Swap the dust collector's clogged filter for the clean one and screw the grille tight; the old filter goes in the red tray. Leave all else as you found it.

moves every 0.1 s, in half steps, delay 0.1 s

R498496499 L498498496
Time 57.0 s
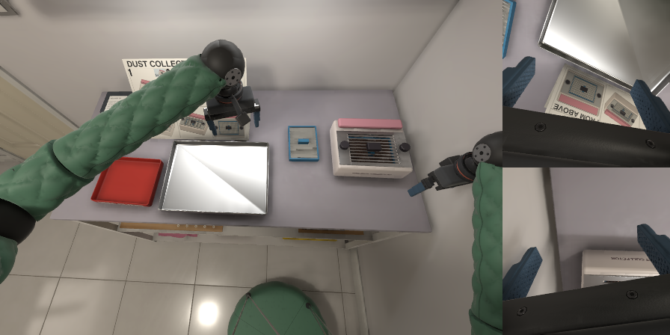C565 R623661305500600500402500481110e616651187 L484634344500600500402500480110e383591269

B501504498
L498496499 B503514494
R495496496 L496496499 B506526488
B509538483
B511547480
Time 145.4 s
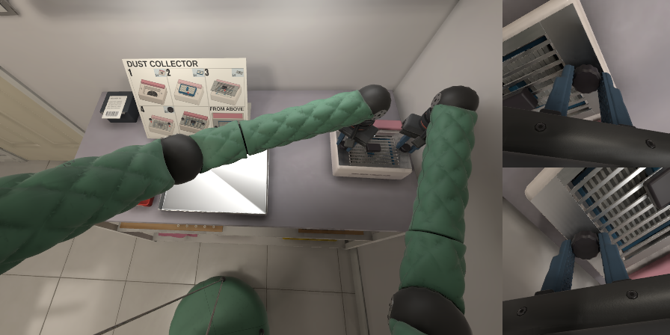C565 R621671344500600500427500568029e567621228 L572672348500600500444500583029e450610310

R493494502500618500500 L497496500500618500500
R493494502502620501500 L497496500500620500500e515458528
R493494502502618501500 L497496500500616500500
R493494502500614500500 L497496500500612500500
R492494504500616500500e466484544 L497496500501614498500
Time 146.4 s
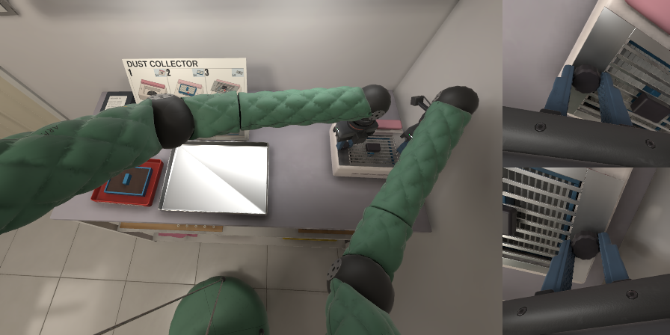C565 R621672344500600499597500523029e543623244 L572672348500600500600500500029e449594324

R495494503503614500500 L497496500501612498500
R496494502503590500500 L497496500501588498500
R496494502501544498500 L497496500500544500500
L497496500
R496494502500502500500
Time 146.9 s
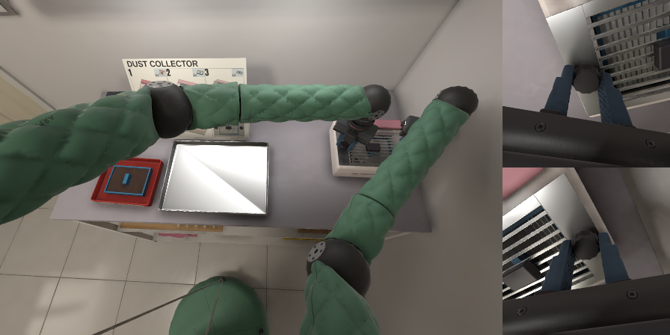C565 R621672344500600500593500463029e536622249 L572672348500600500582500442029e449591326

hold
hold
R496494502501500498511 L497496500501500498511
hold
hold
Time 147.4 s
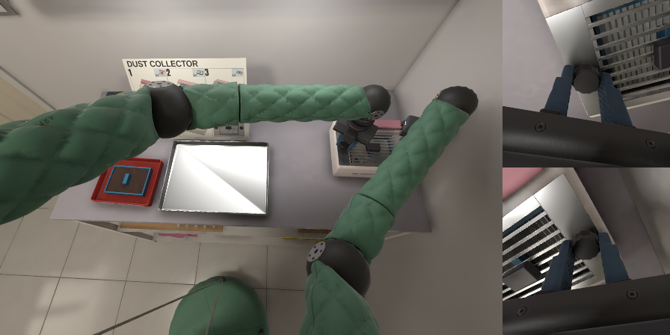C565 R621672345500600500593500462039e535621249 L572672349500600500582500442040e449591326

R497496500
R497496497500474500500e533488498 L497496497500474500500
R498496496500428500500 L498496496500428500500
R501496496500398500500 L500496497500396500500e521518478
R500496497500386500500 L498496499500386500500
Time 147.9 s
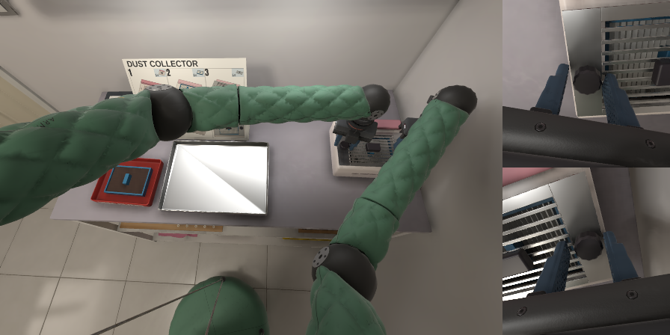C565 R621671345501600500600499506040e541623245 L572672349500600500599500484040e449593324

R498496499500386500500 L496496499500386500500
R496496499500388500500 L496498499500388500500
R497496497499388502500 L496498499500388500500
R497496497500386503500e561478486 L497496497500386500500
R498496499502386501500 L497496497500386500500
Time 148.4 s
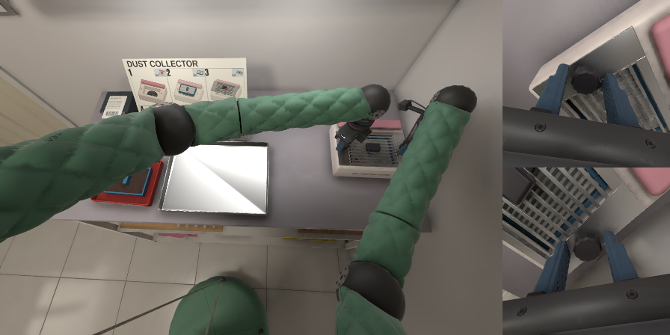C565 R621671345500600500543500590040e552624237 L572672349500600500562500578040e449601319

R500498497500384500500 L498496499500384500500e524518471
R498496499500386500500 L497498497500386500500
R498494499500386503500 L497496500500386500500
R497494500500382503500 L498498499500382500500
R497496500500382500500 L497498497500382500500e528516466
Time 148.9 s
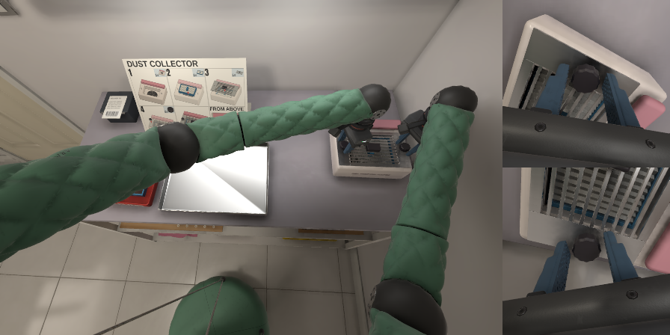C565 R621671345500600500439500579040e565622230 L572671349500600500458500591040e450609311

R498496499500382500500 L496498499500382500500
R498494499500382500500 L497496500500380500500
R498494499502380501500 L498498496500380500500
R497496497502382501500 L497496497502384501500
R498496499500382500500 L498496499502382501500e535508464
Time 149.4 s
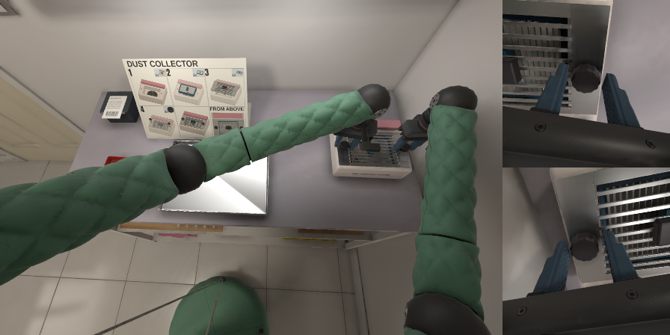C565 R621672345500600500402500479040e577616224 L572672349500600499400500502040e454616300

R497494500500384500500 L497496500501384498500
R497494500500388500460 L497496500501388498460
R497496497500430500500 L496498499500430500500
L498496496502474501500
hold
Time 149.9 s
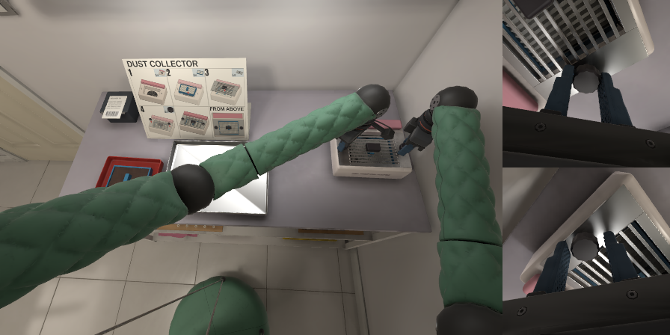C565 R621671345501600500443501418028e584612222 L572672349500600500426500433028e457621292

hold
hold
R494496501500508500500 L497496500501510498500
R494496501500550500500 L498496499501550498500
R494496501500594500500 L498496499501594498500e500466544
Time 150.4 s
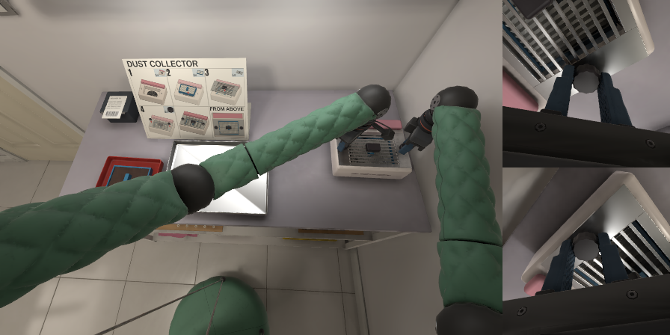C565 R621671345501600500431501428028e583613222 L572672349500600500416500445028e456620294

R494496501502616501500 L497496500500616500500
R494496501502622501500 L497496500500622500500
R494496501502622501500 L497496500501620498500
R494496501502622501500 L497496500500620500500
R494496501502624501500 L496496499500620500500e505458541
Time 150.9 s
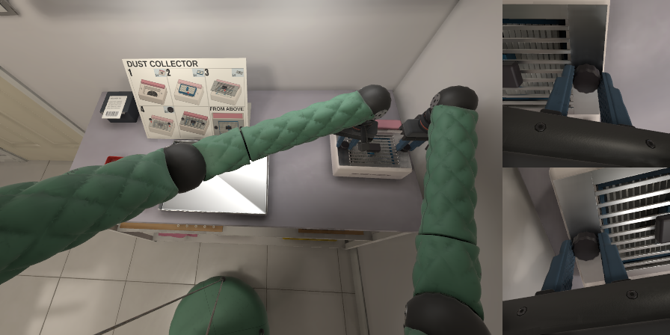C565 R621672345500600500404500528028e572619226 L572672349500600500413500550028e452613305

R494496501502622501500 L496496499501620498500
R494496501502618501500 L494496501500618500500
R494496501501622498500 L496496499500620500500
R494496501501620498500 L496496502500616500500
R494496501503616500500 L496496502500612500500
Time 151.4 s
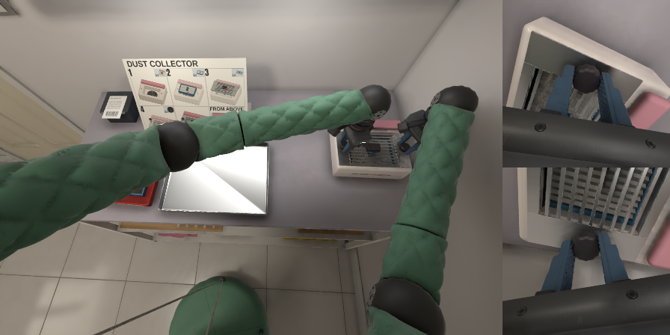C565 R621672345500600500483500599028e560623232 L572672348500600500506500600028e449605315

R494496501502616501500 L496496502501614498500e516460524
R494496501500616500500 L496496502501616498500
R494496501501614498500 L496496502503612500500
R496496499501618498500e468484541 L496496502503614500500
R496496499501614498500 L496496502501612498500
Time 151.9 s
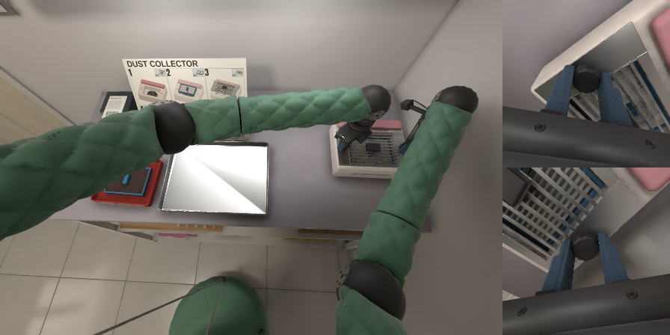C565 R621672345500600500579500562028e548624240 L572672348500600500591500542028e449597322

R496496499501616498500 L496496502501614498500
R494496501501614498500 L496496502501612498500
R494496501501614498500 L496496502501614498500
R494496501501588498512 L496496502501588498512
R496496499501546498500 L496496502501544498500
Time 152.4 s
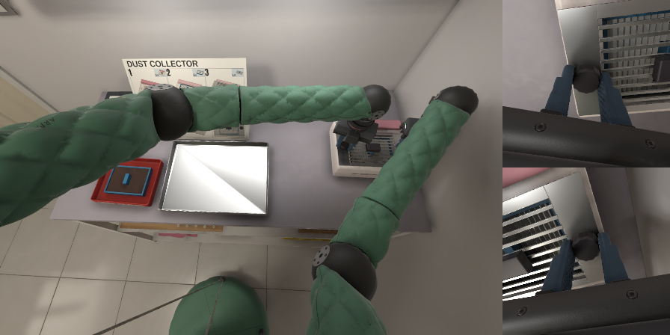C565 R621672345500600500595500468028e536621249 L572672348500600499584500446032e449591326

hold
hold
R497496497500476500500e531488500 L500496497500474500500e520500491
R498496499500430500500 L500496497500428500500
R500496497500398500500 L498496499500398500500
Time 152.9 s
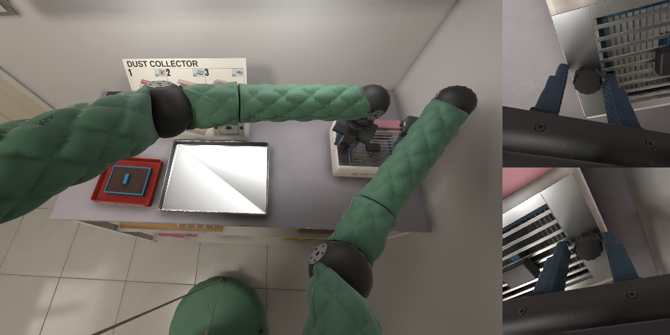C565 R621672345500600500599500486040e539623247 L572672349500600500593500464040e449592326

R500496497500388500500 L497498497500388500500
R498496499500386500500 L497496497500386500500
R497496497500388500500 L496496499500388500500
R497496497500386500500e561484483 L496498499500386500500e520518475
R497498497499386502500 L498498499500384500500
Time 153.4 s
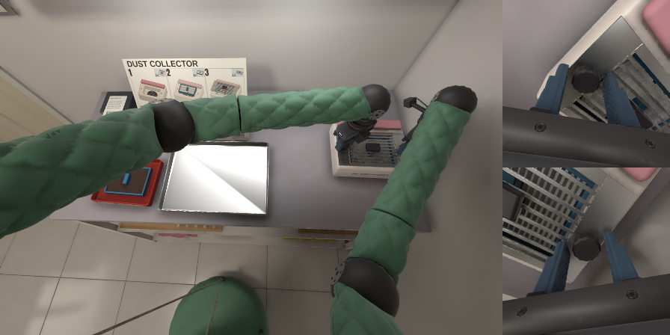C565 R621672345501600500560500580040e550624238 L572672349500600500576500565040e448599320

R500496497500388503500 L498496499500388500500
R498496499502386501500 L497498497500388500500
R498496499502388501500 L497496500500388500500
R498496499500386500500 L496496499500384500500
R498494499500382500500 L497498497500380500500e527518468
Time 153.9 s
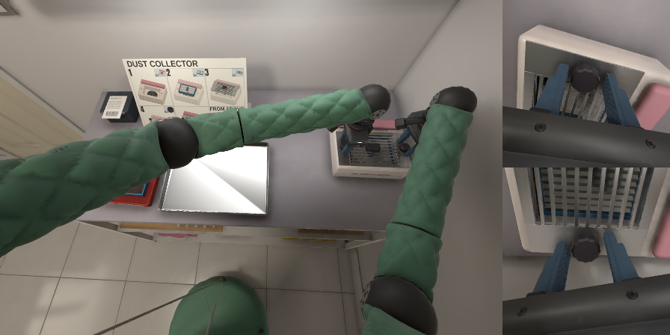C565 R621672345501600500459500591040e562622231 L572672349500600500481500598040e449607313

R496496499500380500500 L497498497500380500500
R497494500500384500500 L497496500500384500500
R498494499499382502500 L497496497500382500500
R498494499499382502500 L498496496500382500500
R498496499502382501500 L497498500502384501500e534510466
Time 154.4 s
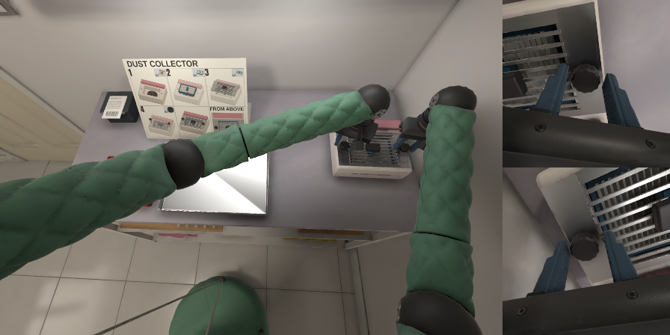C565 R621672345501600499400501502040e575617225 L572672349501600499403501524040e452615303

R498496499502382501500 L497498500502382501500
R498494499500382500500 L497496500500380500500
R497494500500390500500 L498498496500390500500
R496496499500430500500 L497496497501432498500
L497496497501476498500
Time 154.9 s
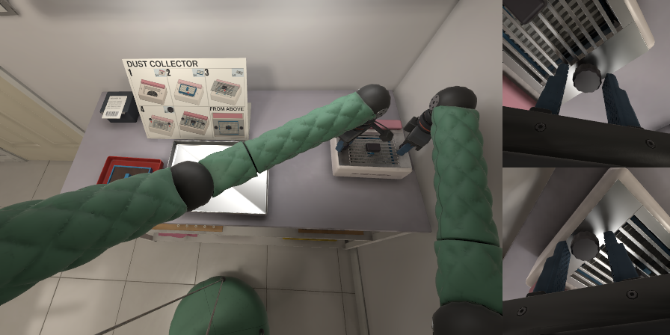C565 R621672345501600500442500419040e584612222 L572672348500600500425500434040e457621293

L496496502502496501500
hold
hold
R498496499500500500460 L497496497500502500460
Le512482510
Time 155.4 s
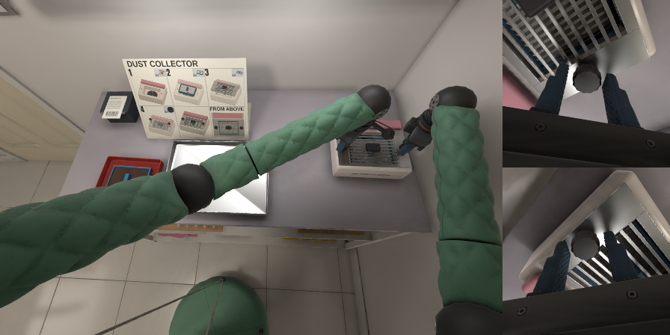C565 R621672345500600500443500418040e584612222 L572672349500600500426500433040e457620293

hold
hold
R497496497 L497496500
hold
R497496497500508500500 L497496500501508498500
R497496497500550500500 L497496500500550500500
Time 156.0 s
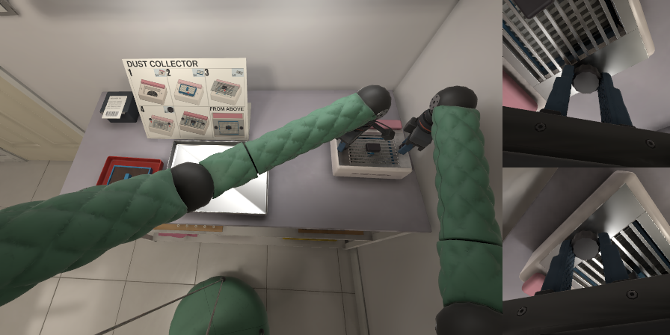C565 R621672345500600500441500419029e584612222 L572672348500600500424500435029e457620294

R497496497500594500500 L497496500500594500500
R496496499500614500500 L497496500500614500500
R496496499500622500500 L496496502500620500500e500458547
R496496499502620501500 L497496500500620500500
R496496499502620501500 L497496500500620500500
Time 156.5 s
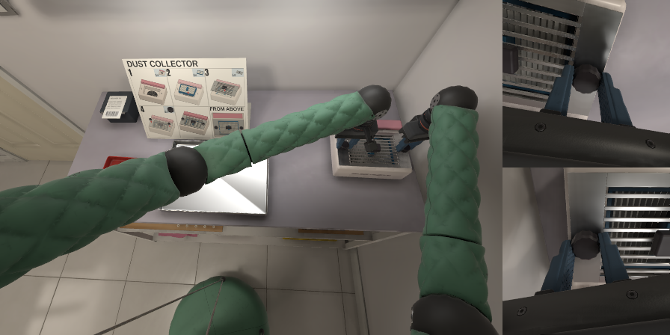C565 R621672345500600500400500507029e575617226 L572672348500600500404500529029e452614304

R494496498500620500500 L497496500501620498500
R493496499500622500500 L497496500501620498500
R493496499500620500500 L497496500500620500500e510458532
R494496501500620500500 L497496500500620500500
R493496502502620501500 L497496500500620500500
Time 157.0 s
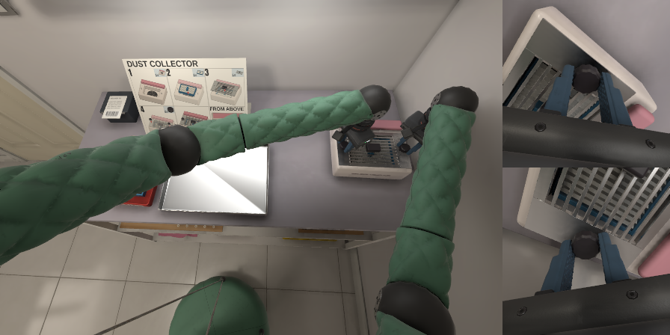C565 R621672344500600500463500593029e562622231 L572672348500600500485500599029e450606314

R493496502500614500500 L497496500500616500500
R493496502500614500500 L497496500500614500500e518460523
R493496502501616498500 L497496500501614498500
R493496502501616498500e466486542 L497496500501614498500
R493496502503612500500 L497496500500612500500
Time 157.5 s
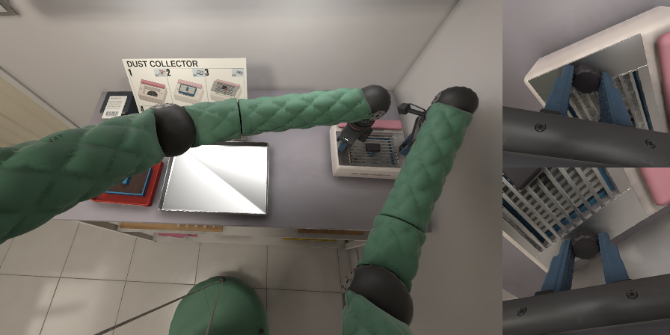C565 R621672344500600499565500576029e550624238 L572672348500600500580500560029e449598321

R493496502503612500500 L497496500500612500500
R495496503503612500500 L497496500501612498500
R495496503501612498500 L497496500501612498500
R495496503501616498500e477474543 L497496500501616498500e521470509
R495496503501588498511 L497496500501586498511
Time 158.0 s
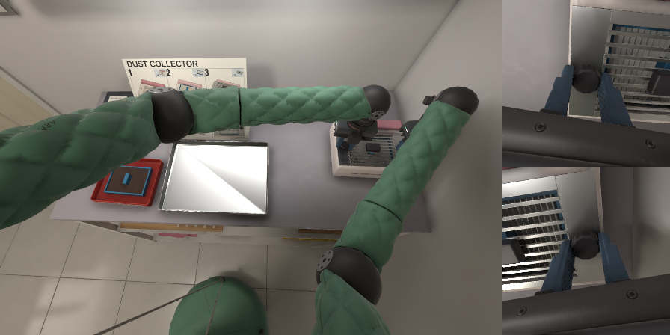C565 R621672344500600500598500481029e539622247 L572672349500600500591500459029e449591326

R496496502501542498500 L497496500500542500500
hold
hold
R497494500500500500500 L497496497501500498500
hold
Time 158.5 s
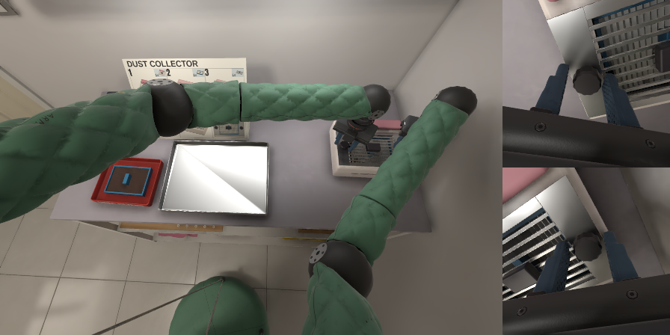C565 R621672345500600500593500463040e537622248 L572672349500600500582500443040e449590327

R497494497500476500500 L497496497500474500500
R497496497501430498500 L497496497500428500500
R498496499501398498500 L498496496500398500500
R500496497500386500500 L497496497500388500500
R498496499500386500500 L497498497500386500500e518520476
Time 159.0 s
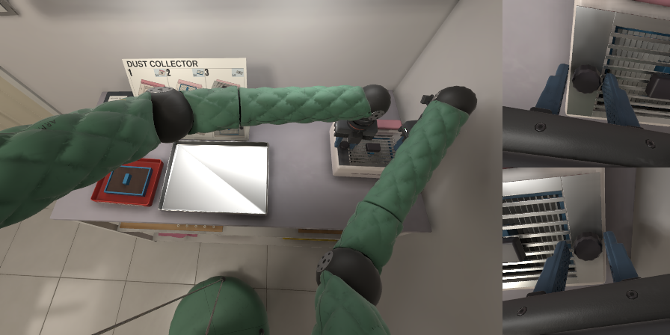C565 R621672345501600500596499529040e543624243 L572672349500600500600500506040e449595323

R498498499500388500500 L497498500501388498500
R498498499500386500500e561484483 L497496500500386500500
R497496497499388502500 L496498499500388500500
R498496496499386502500 L498496499500386500500
R498496499502390501500 L498498496500388500500
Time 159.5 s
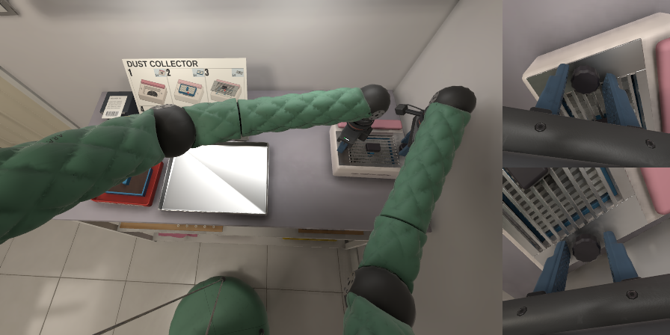C565 R621672345501600500522500598040e555624235 L572672349500600500544500590040e449602318

R498496499502386501500 L497496497500386500500
R498494499500386500500 L496498499500386500500e524516471
R498494499500382500500 L497496500500380500500
R498496499499384502500 L498496499500384500500
R498496499499380502500 L497498497500380500500
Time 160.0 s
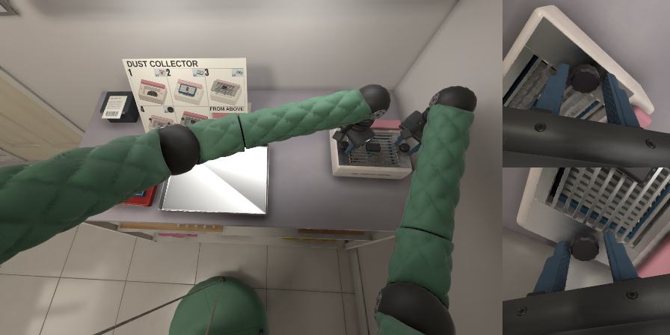C565 R621672345501600500423501564040e568621228 L572672349500600499440501580040e450610310

R498494499502380501500 L496498499500382500500
R497496497502382501500 L497496497500384500500e531512466
R497496497500382500500 L498496499502382501500
R497494500500382500500 L498498499502382501500
R497494500500382500500 L498496499501382498500
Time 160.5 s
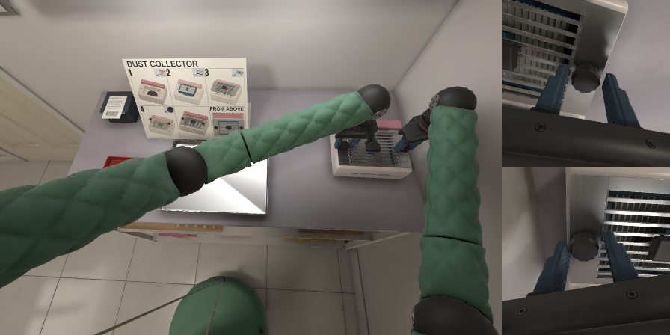C565 R621672345500600500409500459040e579615224 L572672349500600500402500481040e454617299

R497496500500390500460 L497496497501388498460e532508464
R497496497500434500500 L496496499500432500500
R498494499502476501500 L497496500500476500500
hold
R496494499500510500500 L497496500502508501500
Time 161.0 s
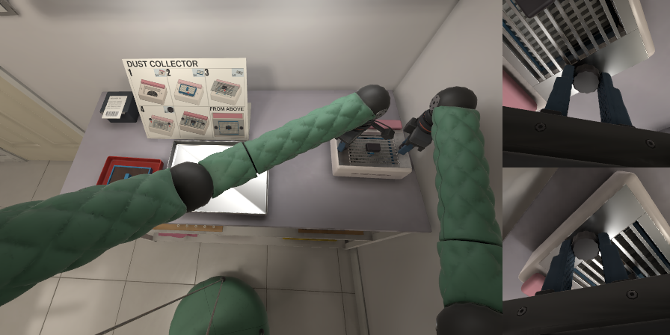C565 R621672345500600500443500418028e584612222 L572672349501600500426500433028e456620294

R496494499500552500500 L497496500502550501500
R496494499500594500500 L497496500500596500500
R496494499500614500500 L497498500500616500500
R496494499500620500500 L496498499500618500500e500460547
R496494499500620500500 L496498499501618498500
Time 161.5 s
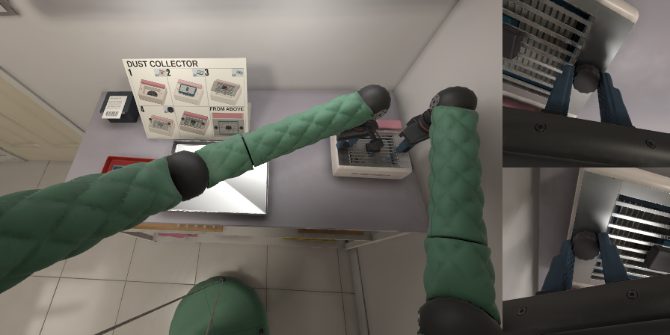C565 R621672345500600500401500485028e577616225 L572672349500600500400500507028e453615302

R494494501500620500500 L496496499501620498500
R494494501500618500500 L496496499500620500500
R494494501500620500500 L496498499500620500500
R494494501501620498500 L497498500501618498500e512458533
R494494501501620498500 L496498499501618498500
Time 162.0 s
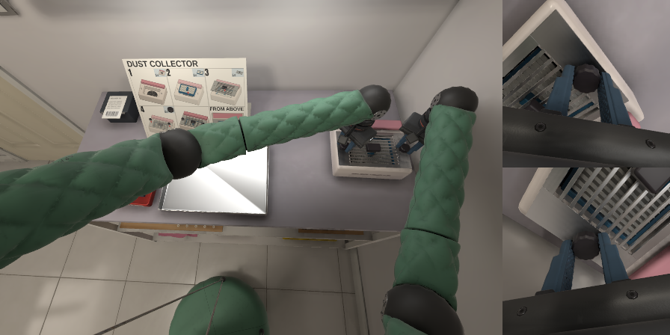C565 R621672344500600500443501582028e565622230 L572672348500600500463500593028e450608312

R493494502502618501500 L496498499501618498500
R493494502502616501500 L497496500502616501500
R493494502501616498500e466490542 L497496500502614501500
R493494502501614498500 L497496500501612498500
R493494502503616500500 L497498500501616498500
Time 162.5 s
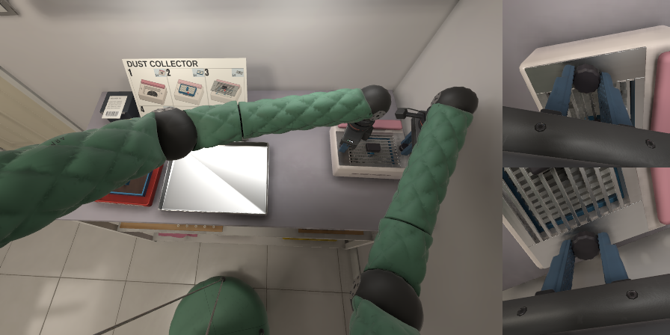C565 R621672344500600499546500589028e553624236 L572672348500600500565500576028e449600320

R493494502503614500500 L496498502501614498500
R493494502503616500500 L497498500501614498500e520466514
R493494502501614498500 L497498500501612498500
R493494502501616498500 L497498500501612498500
R494494501501616498500 L497496500501612498500
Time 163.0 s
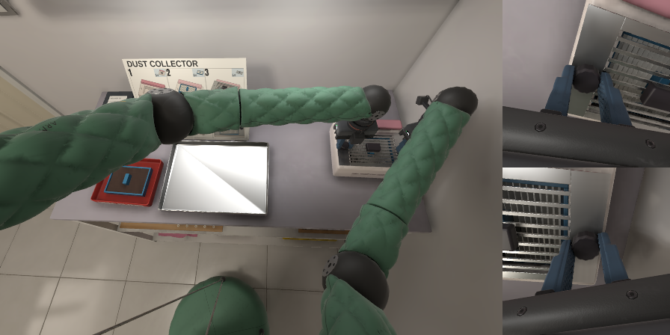C565 R621672344500600500600500502028e540623245 L572672348500600500598500479028e449592325

R496494502501588498500e488476534 L497496500501586498500
R496494502501544498500 L497496500501544498500
L497496500501512498500
hold
hold
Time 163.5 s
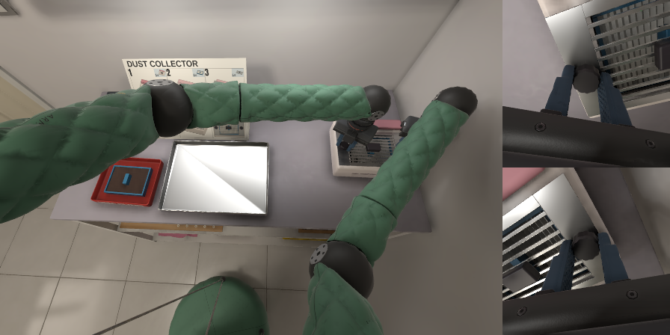C565 R621672345500600500593500463028e537622248 L572672348500600500582500442028e449590326

R496494502500502500512 L497496500500500500512
hold
hold
hold
hold
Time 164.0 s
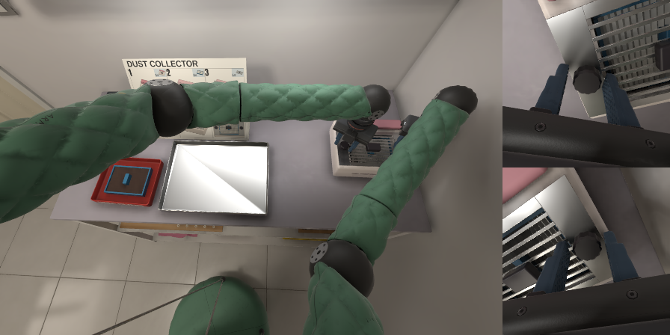C565 R621672345500600499593500462040e537621249 L572672349500600500582500442040e449590326

hold
R497496497501474498500 L497496497501474498500
R497496497501428498500 L497496497501428498500
R497496497500398500500 L497498497500398500500e519518477
R500496497500390500500 L498498499500388500500
